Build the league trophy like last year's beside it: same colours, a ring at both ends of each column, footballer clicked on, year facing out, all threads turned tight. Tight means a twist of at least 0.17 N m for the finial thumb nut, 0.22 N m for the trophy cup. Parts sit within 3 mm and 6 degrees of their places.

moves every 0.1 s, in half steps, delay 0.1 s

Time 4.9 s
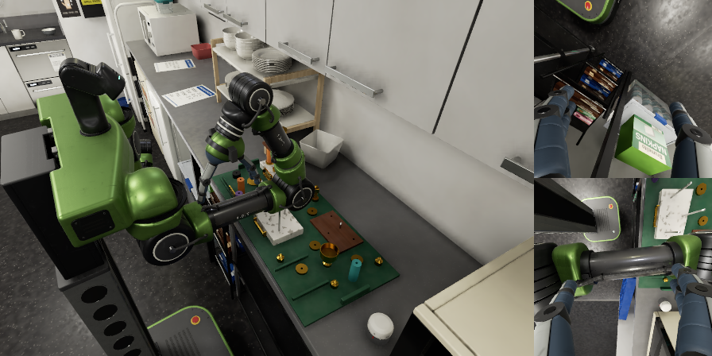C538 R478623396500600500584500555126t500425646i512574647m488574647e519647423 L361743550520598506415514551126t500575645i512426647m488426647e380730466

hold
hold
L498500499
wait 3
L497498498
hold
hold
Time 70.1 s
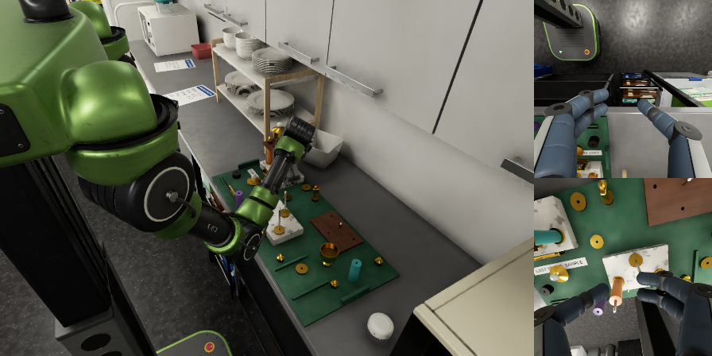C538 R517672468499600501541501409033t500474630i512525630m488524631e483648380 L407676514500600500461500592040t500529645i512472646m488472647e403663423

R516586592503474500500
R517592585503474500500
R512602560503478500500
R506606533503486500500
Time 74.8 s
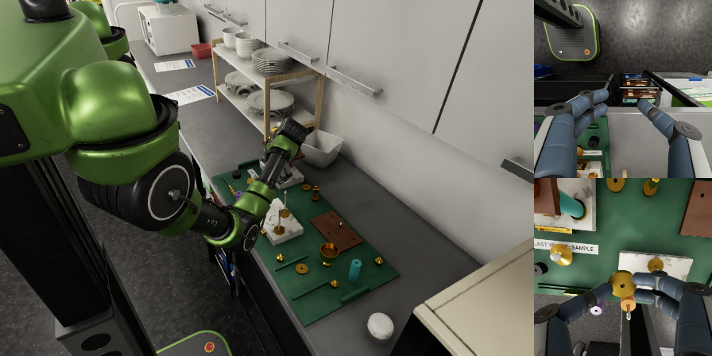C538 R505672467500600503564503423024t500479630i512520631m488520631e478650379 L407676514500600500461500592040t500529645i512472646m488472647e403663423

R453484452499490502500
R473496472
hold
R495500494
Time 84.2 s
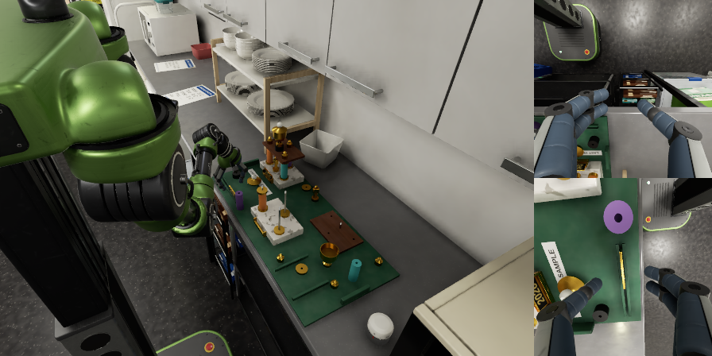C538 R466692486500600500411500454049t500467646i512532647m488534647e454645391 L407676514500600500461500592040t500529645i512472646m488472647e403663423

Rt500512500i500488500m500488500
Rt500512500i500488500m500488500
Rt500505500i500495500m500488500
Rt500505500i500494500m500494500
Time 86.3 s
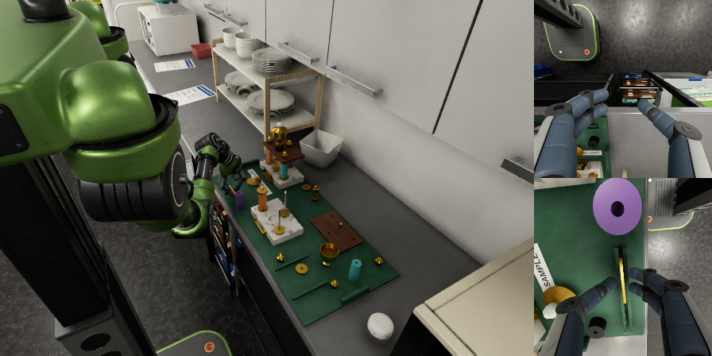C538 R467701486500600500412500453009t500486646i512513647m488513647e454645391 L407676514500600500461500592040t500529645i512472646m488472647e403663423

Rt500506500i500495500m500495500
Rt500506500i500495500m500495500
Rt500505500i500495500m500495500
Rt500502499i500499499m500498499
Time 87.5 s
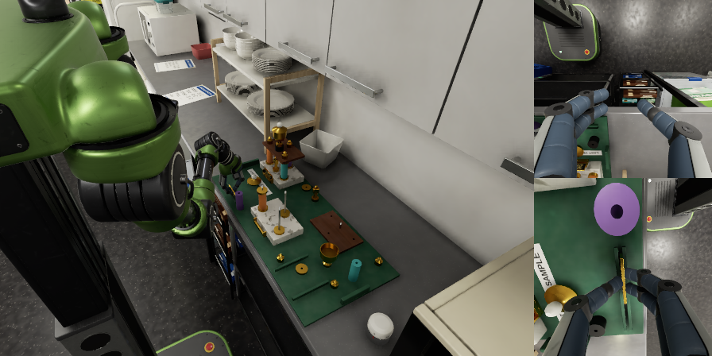C538 R467698486500600500412500453000t500492645i512509646m488508647e454645391 L407676514500600500461500592040t500529645i512472646m488472647e403663423

R505398489
R511384481499500502500
R522384462
R536394442498500503500
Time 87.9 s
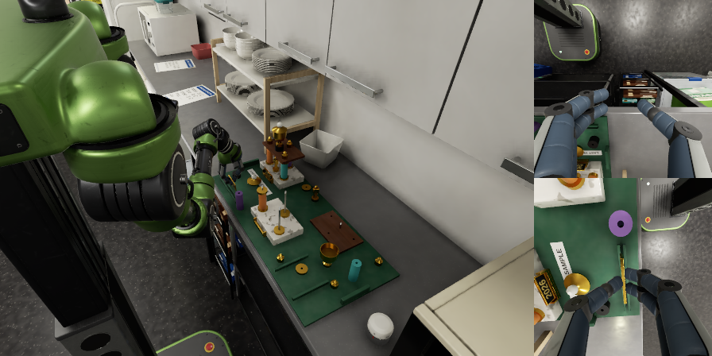C538 R468682484499600500412499453000t500492645i512509646m488508647e455645391 L407676514500600500461500592040t500529645i512472646m488472647e403663423

R549418419
R558440404498500503500
R564466394498500503500
R567486390498500503500
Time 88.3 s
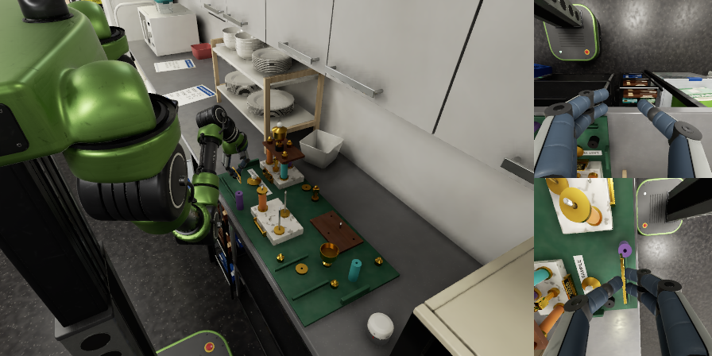C538 R476669471498600500412498453000t500492645i512509646m488508647e458650384 L407676514500600500461500592040t500529645i512472646m488472647e403663423

R568508389497500505500
R567524390
R562546397498500503500
R555564407498500503500
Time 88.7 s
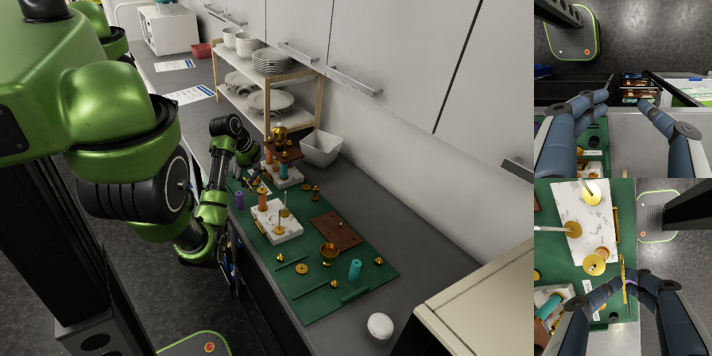C538 R489671452495600498412495453000t500492645i512509646m488508647e462657370 L407676514500600500461500592040t500529645i512472646m488472647e403663423

R543584428
R528594449
R515584471497500500500
R506564485
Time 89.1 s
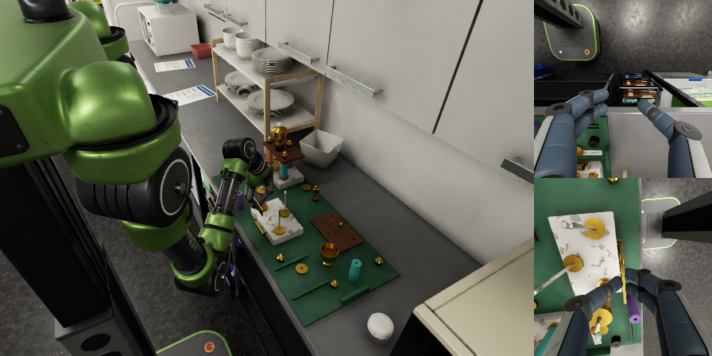C538 R494684442494600498412493453000t500492645i512509646m488508647e462661358 L407676514500600500461500592040t500529645i512472646m488472647e403663423

R502536494
hold
hold
hold
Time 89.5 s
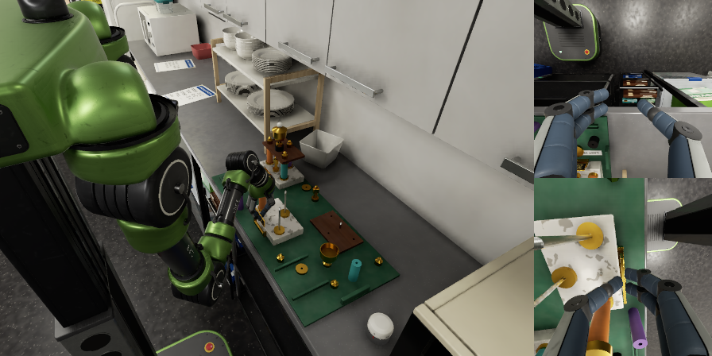C538 R495691441493600497412493453000t500492645i512509646m488508647e461661356 L407676514500600500461500592040t500529645i512472646m488472647e403663423

hold
R497502493511498498500
R496508492521498498500
R495514489525498496500
R497518491522498496500
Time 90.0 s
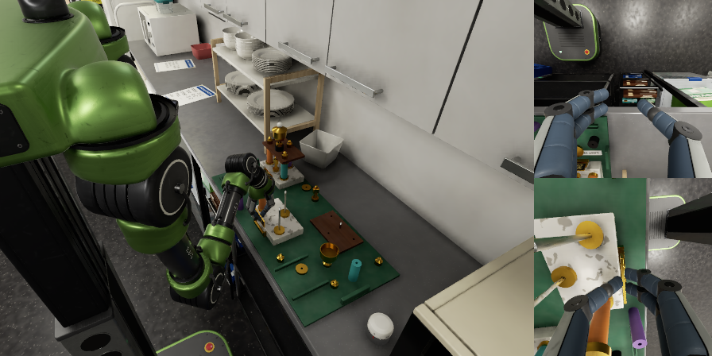C538 R495692441494600503412496452000t500492645i512509646m488508647e460662350 L407676514500600500461500592040t500529645i512472646m488472647e403663423

R497520493
R498520496507500500500
R503514495
R506508495
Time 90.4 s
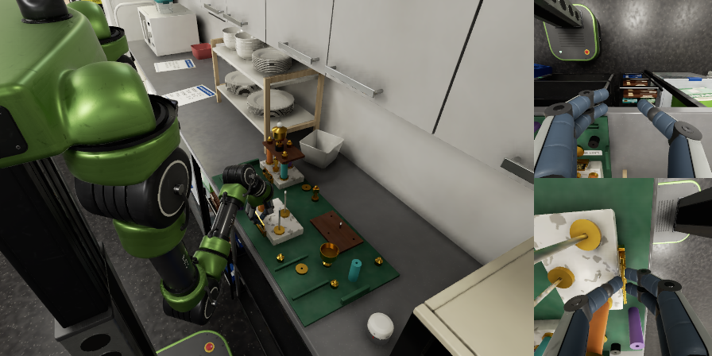C538 R494695441495599511413501452000t500492645i512509646m488508647e459663346 L407676514500600500461500592040t500529645i512472646m488472647e403663423

R506504495497500498500
R502502497493500495500
R497504500490500493500
R495508504489500492500
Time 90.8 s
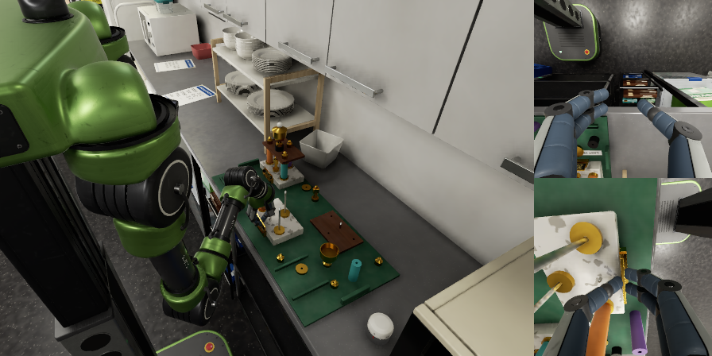C538 R495696440497600508412501452000t500492645i512509646m488508647e459663347 L407676514500600500461500592040t500529645i512472646m488472647e403663423

R495510504486500492500
R497508505487500494500
R498506503
hold
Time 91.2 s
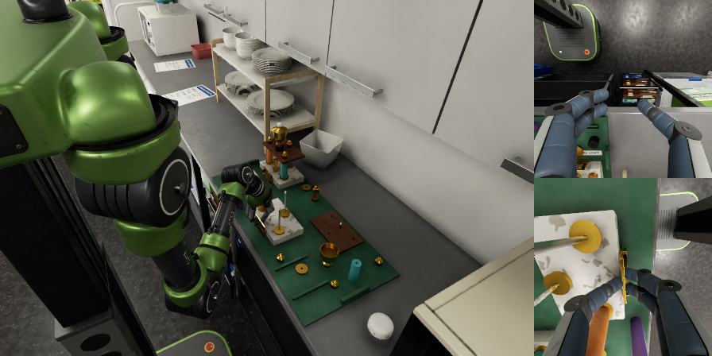C538 R495698441501600501413501452000t500492645i512509646m488508647e459662351 L407676514500600500461500592040t500529645i512472646m488472647e403663423

hold
R498500496
hold
hold
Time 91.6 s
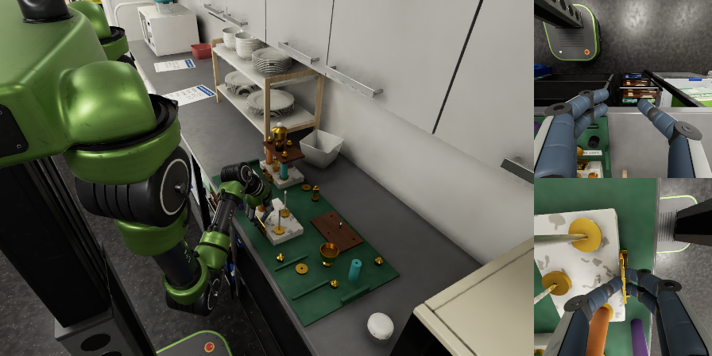C538 R495698441501600501413501451000t500492645i512509646m488508647e459662351 L407676514500600500461500592040t500529645i512472646m488472647e403663423

Rt500504499i500496499m500496499 Lt500495500i500505500m500506500
Rt500499500i500499500m500499500
Rt500498500i500502500m500501500 Lt500495500
R500502497t500497500i500503500m500503500 Lt500499500i500501500m500501500
Rt500496500i500504500m500504500 Lt500493498i500505499m500506498
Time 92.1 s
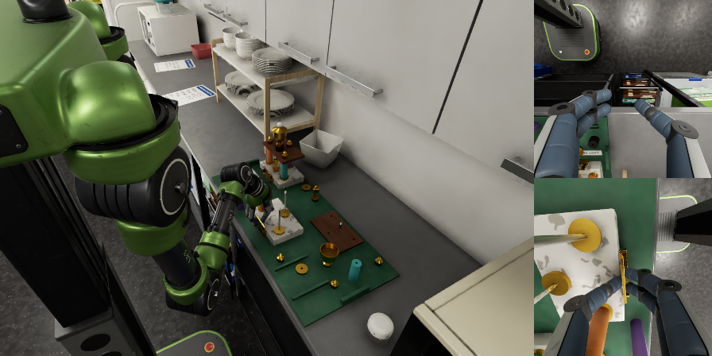C538 R495698441501600501413501451002t500491645i512510647m488510647e459662351 L407676514500600500461500592030t500524645i512477646m488477647e403663423

Rt500493500i500505499m500505499 Lt500498500i500502500m500502500
Rt500492501i500503500m500503500 Lt500495499i500504499m500505499
Rt500492501i500501500m500502500 Lt500502501i500499501m500499501
Rt500494501 Li500500501
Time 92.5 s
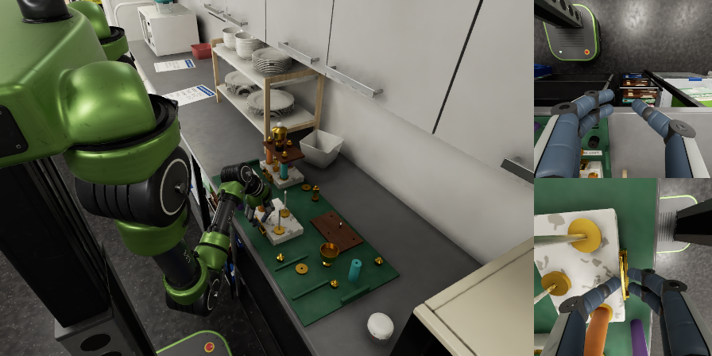C538 R495698441501600501413501451011t500486645i512515646m488514647e459662351 L407676514500600500461500592023t500520645i512480646m488481646e403663423

Rt500495501
R500494497t500496501 L505496496m500499500
R500484497 L515492493501500498500
R501460496t500498501 L534486490
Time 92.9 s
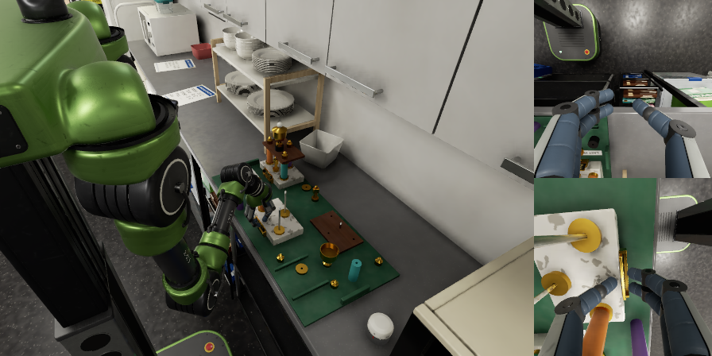C538 R495698441501600501413501451015t500482645i512514647m488514647e459662351 L408676514500600500461500592026t500522645i512479647m488479647e403663424

R503434495t500502500 L559482482502502497500
R510408490t500503500 L586480475503502495500
R520390482500502500500 L609482469502504494500
R535386471500504500500t500502500 L623484467503504492500
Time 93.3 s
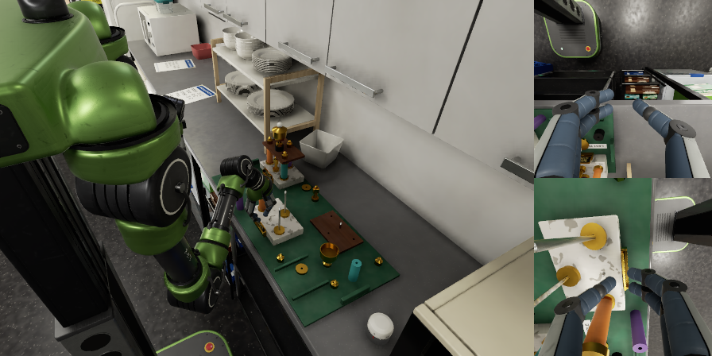C538 R496687441501600501413501452014t500483646i512514647m488514647e460662354 L418673511501600501462499593026t500522645i512479647m488479647e401663425

R551392458500508500500 L629486466501504491500
R569408446500510500500 L629488466501504491500
R583428436499512502500 L629488466501504491500
R595450430499512502500 L630490464503504492500
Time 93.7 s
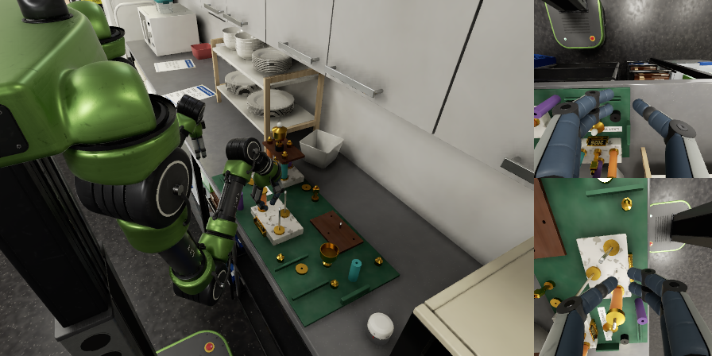C538 R505670434501600501410501456013t500484646i512514647m488514647e464660357 L440671506505600503464499593026t500522645i512479647m488479647e402663430

R601470424498514499500 L630490464503504492500
R605488422498514499500 L630492464503504492500
R607500421498514499500 L627494464501504491500
R607512421500514500500 L629496466501504491500
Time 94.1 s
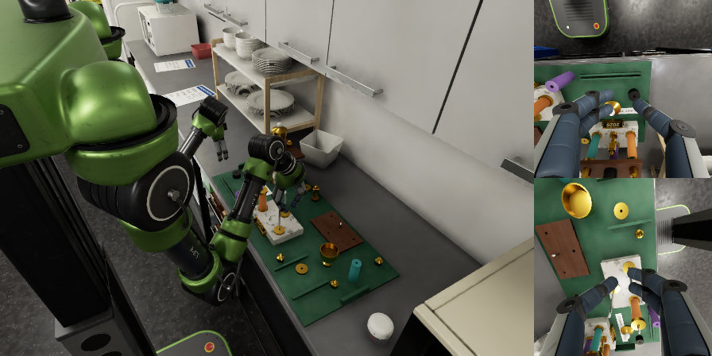C538 R524665421500600500407500463013t500484646i512514647m488514647e469660356 L464670500510599505467499594026t500522645i512479647m488479647e409663437

R605522422500514500500 L629498466501504491500
R603530423500514500500 L629498466
R601534424501512498500 L629500466500504493500
R600540426501512498500 L629500466501504491500
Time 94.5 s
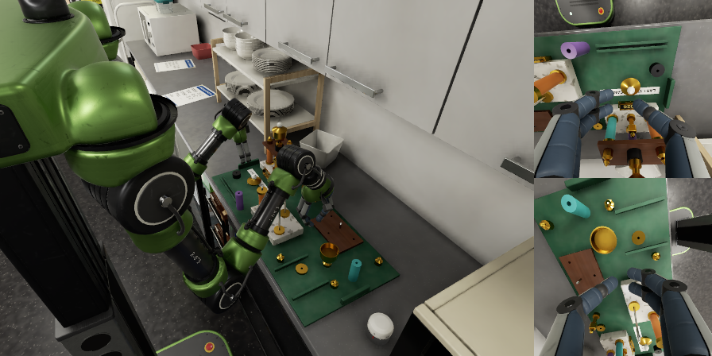C538 R542669408500600501404500471013t500484646i512514647m488514647e473660352 L486670495513599505468499595026t500522645i512479647m488479647e420662441

R599546428500514497500 L629502466501504491500
R595550430498514499500 L629506466503504492500
R591552432500512500500 L629508466503504492500
R576548443500510500500 L628512467503504492500
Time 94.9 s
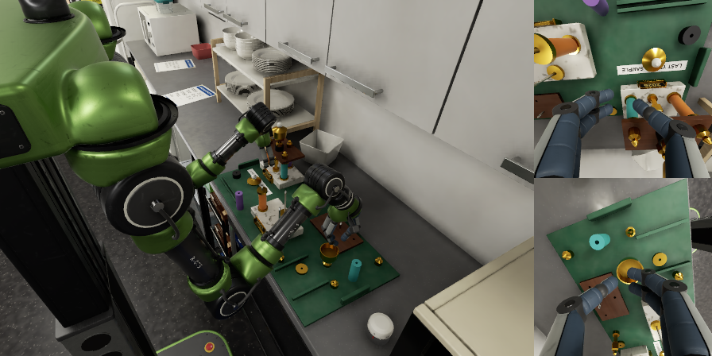C538 R559678397499600501402500478013t500484646i512514647m488514647e477660350 L508671490517598506470499596026t500522645i512479647m488479647e433658443

R556540458 L628514467501504491500
R532528476500504497500 L625520468501504491500
R514514488 L623526467501504491500
L617538469501504491500
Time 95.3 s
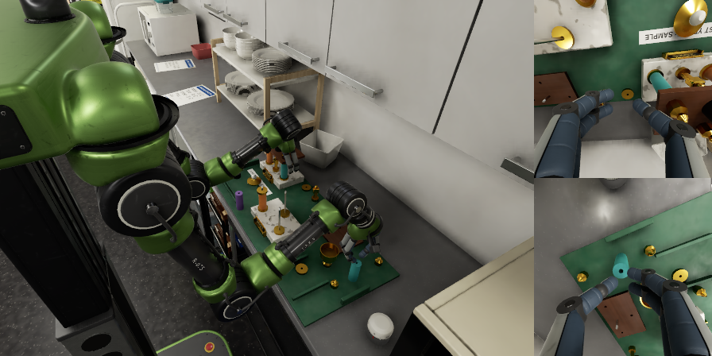C538 R567683391500600501402500481013t500484646i512514647m488514647e479660348 L528674485521598507472499596026t500522645i512479647m488479647e446653444

L607550472501504491500
L584556478
L554552486
L525538493
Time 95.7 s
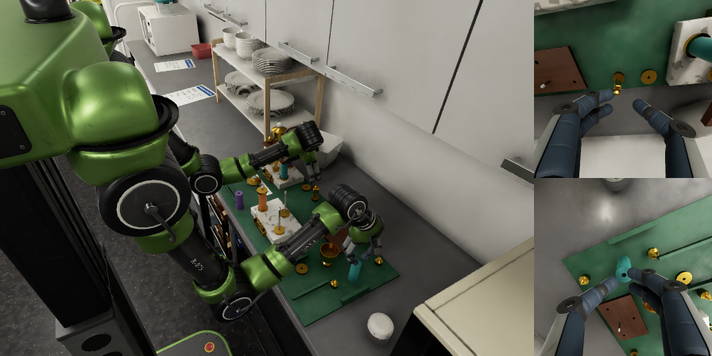C538 R567684391500600501402500481013t500484646i512514647m488514647e479660348 L545682481524597507474500597026t500522645i512479647m488479647e454649443

L507520497
R496498499
L497502500
hold
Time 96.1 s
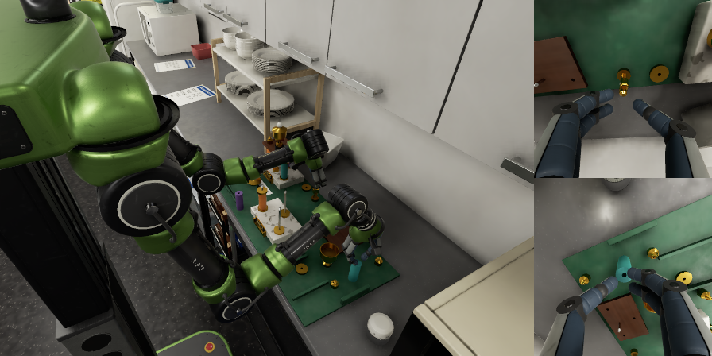C538 R567684391500600501402500481013t500484646i512514647m488514647e479660348 L547686480525597507474500597026t500522645i512479647m488479647e454648443

hold
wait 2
R497498500
R496498502
hold
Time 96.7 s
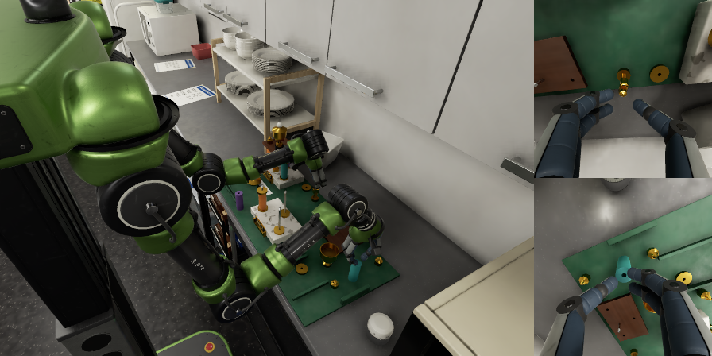C538 R567684391500600501402500481013t500484646i512514647m488514647e479660348 L548686480525597507474500597026t500522645i512479647m488479647e454648443

hold
hold
Rt500496500i500504500m500504500 L496524499500504500500
Rt500490500i500511500m500511500 L494546498500506500500
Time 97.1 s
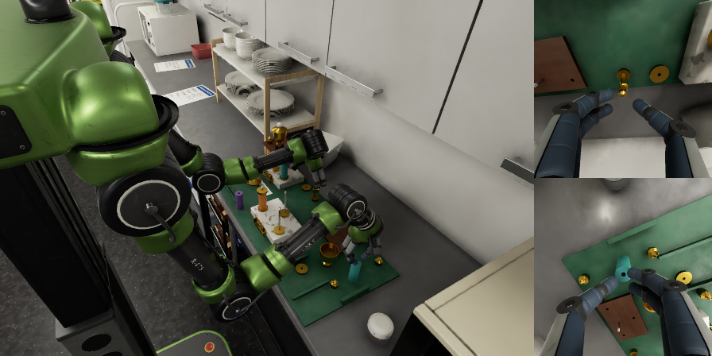C538 R567684391500600501402500481016t500483646i512516647m488516647e479660348 L547688480525597507475500597026t500522645i512479647m488479647e454648443

Rt500490500i500510500 L493556500
L496544499
L496526499
hold
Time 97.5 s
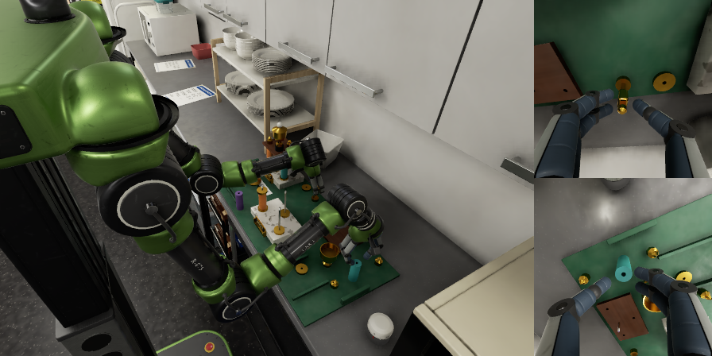C538 R567684391500600501402500481033t500474646i512524647m488525647e479660348 L547695480525597506477500597026t500522645i512479647m488479647e452650443

hold
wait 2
Lt500495500i500506500m500505500
hold
Lt500495500i500506500m500505500
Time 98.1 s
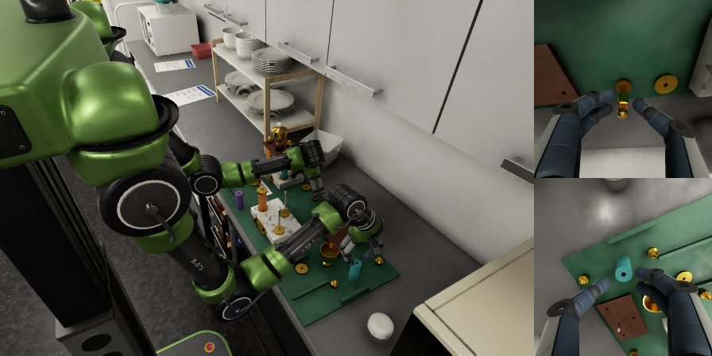C538 R567684391500600501402500481034t500474646i512525647m488525647e479660348 L547695480525597506477500597022t500520646i512481647m488481647e452650442

Lt500495500i500506500m500505500
Lt500495500i500506500m500505500
Lt500495500i500506499m500505500
Lt500499500i500502499m500501500
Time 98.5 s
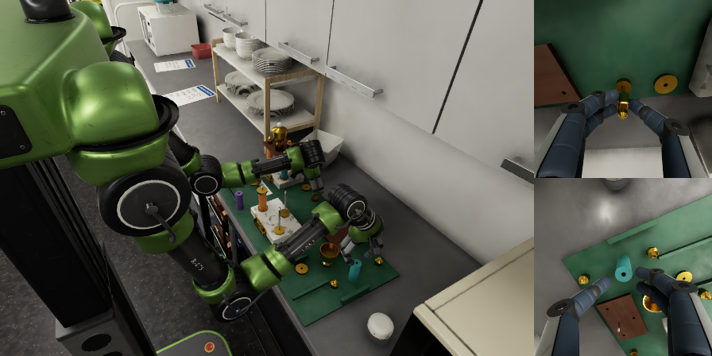C538 R567684391500600501402500481034t500474646i512525647m488525647e479660348 L547695480525597506477500597011t500515646i512487647m488486647e452650442

Lt500488494i500510495m500509496
Lt500477487i500519491m500518491
Lt500469481i500525487m500525487
R497512500 L497492500t500471483i500525487m500524488
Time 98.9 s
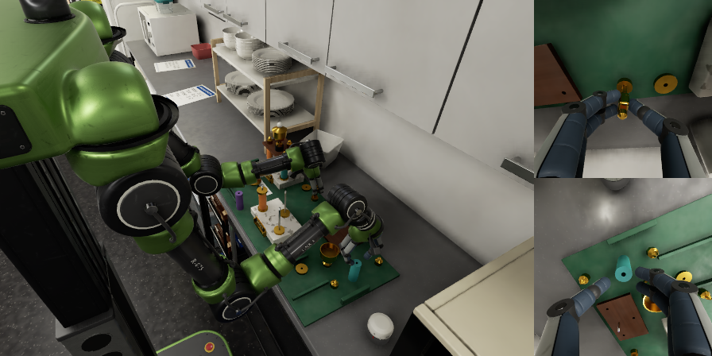C538 R567684391500600501402500481034t500474646i512525647m488525647e479660348 L547695480525597506477500597008t500513644i512488647m488487646e452650442

R497536500499502502500 L497480500
R497560500 L494466498500508500500t500473484
R498576499 L489456492500518500500
R498572499 L475444483500530500500
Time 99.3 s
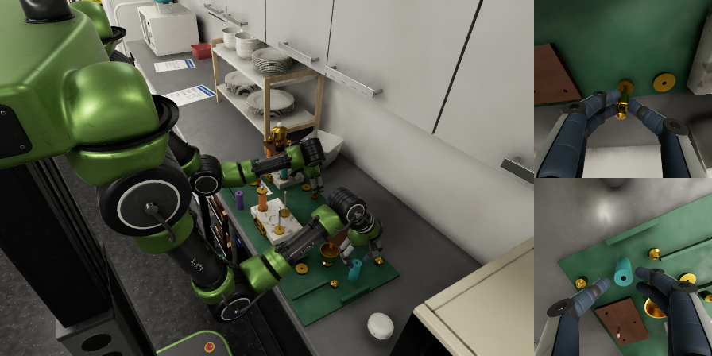C538 R567692392499600500402499482034t500474646i512525647m488525647e477660347 L546691480525597505480500598007t500512644i512488647m488487646e452650442

R497556500 L464434475500540500500
R496534499 L452424467498544499500
L444418461498546499500
L438416457498548499500
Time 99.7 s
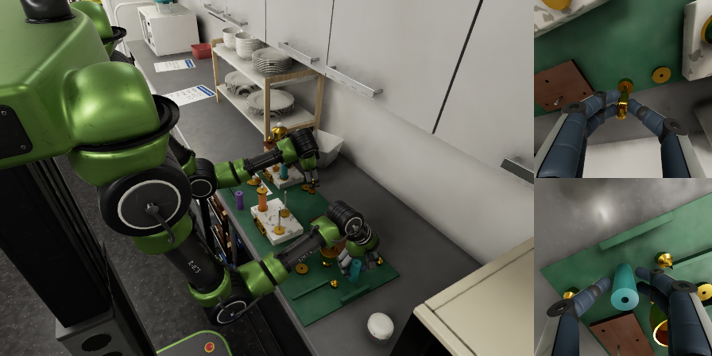C538 R567699391499600500402499482034t500474646i512525647m488525647e475661346 L541681476526597500501500600007t500512644i512488647m488487646e444654441

L434414454499548502500
R500500500 L434416451499548502500
L432418450499548502500
L431422449499548502500
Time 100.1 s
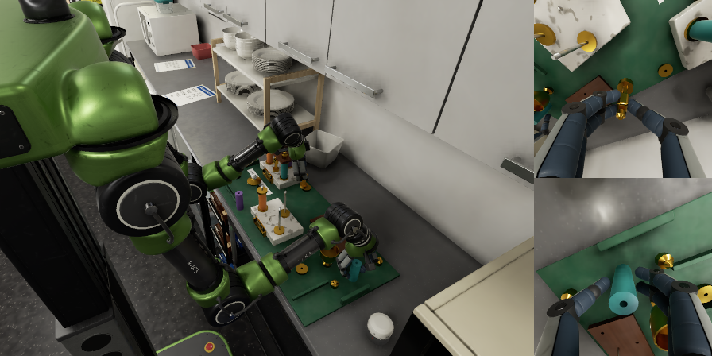C538 R567700391499600500402499482034t500474646i512525647m488525647e475661346 L529665467524597491531501595007t500512644i512488647m488487646e438657440

L429428448499548502500
L429434448497548500500
L431444449497548500500
L432456450497546500500
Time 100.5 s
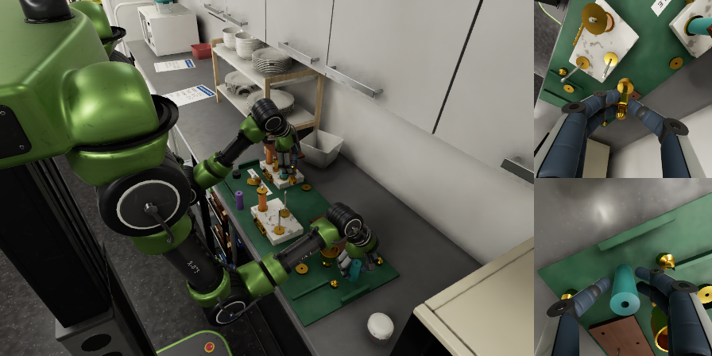C538 R567700391499600500402500482034t500474646i512525647m488525647e476661347 L519655459521597485553501585007t500512644i512488647m488487646e434658439

L436472453499546502500t500473485i500526487m500525487
L439496455499548502500
L444522458499548502500
L452556464499544502500
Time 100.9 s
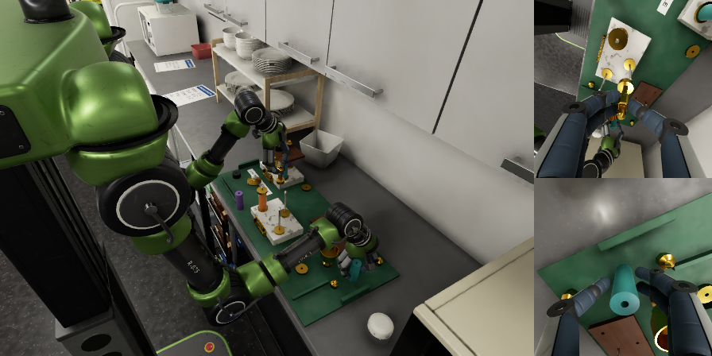C538 R567700391499600500402500482034t500474646i512525647m488525647e476661347 L508652450515597479576502565007t500512644i512488647m488487646e427660438

L462590474499538502500
L474614482499530502500
L485624490497522500500
L492610494498512499500
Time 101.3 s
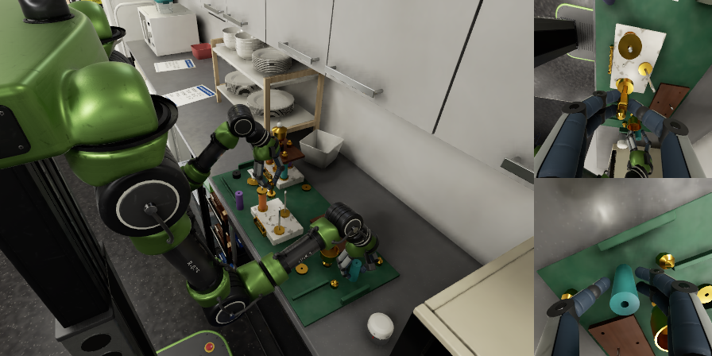C538 R567700391500600500402500482034t500474646i512525647m488525647e476661347 L503666447510597477587503550007t500512644i512488647m488487646e413663435

L494584498
L496552499
L498526499
L498510499
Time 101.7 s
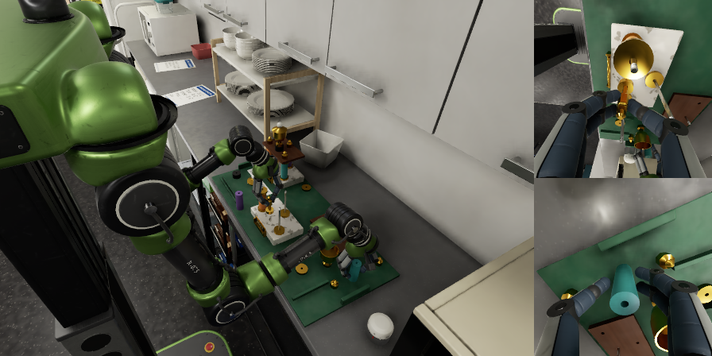C538 R567700392500600500402500482034t500474646i512525647m488525647e476661347 L502680446509597475588504547007t500512644i512488647m488487646e406663433

hold
hold
hold
L500512500499502504500
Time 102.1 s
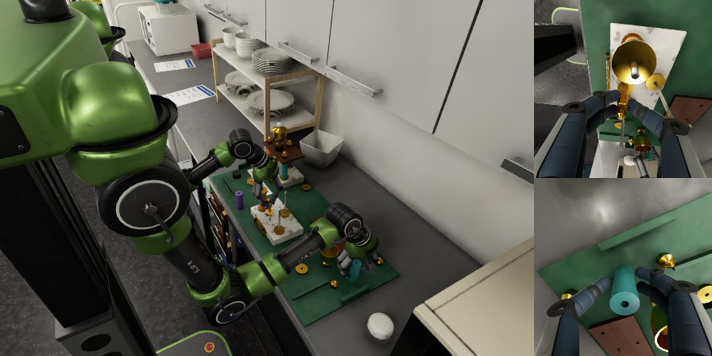C538 R567700392500600500402500482034t500474646i512525647m488525647e476661347 L502681446509597476588503547007t500512644i512488647m488487646e406663433

L501524498496504509500
L501528498496504509500
L501526498497502508500
L500520500
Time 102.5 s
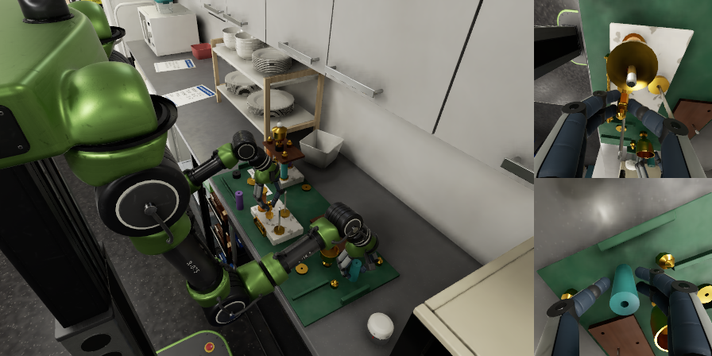C538 R567700392500600500402500482034t500474646i512525647m488525647e476661347 L503685446504596474589508545007t500512644i512488647m488487646e407663434

L498518499t500474485i500526486
hold
hold
hold
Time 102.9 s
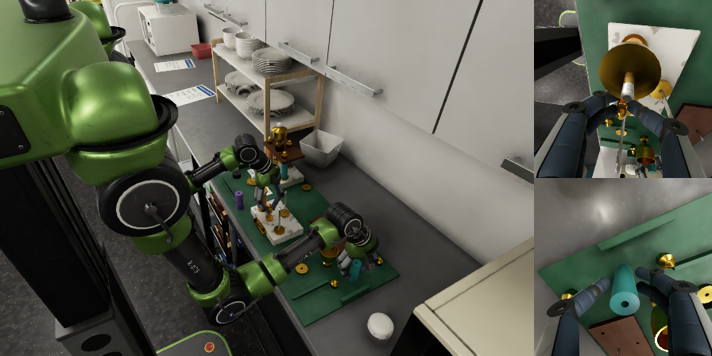C538 R567700391500600500402500482034t500474646i512525647m488525647e476661347 L503687446504596474589509545007t500512644i512488647m488487646e407663434

hold
L498506499
L497512500
L497520500
L497526500
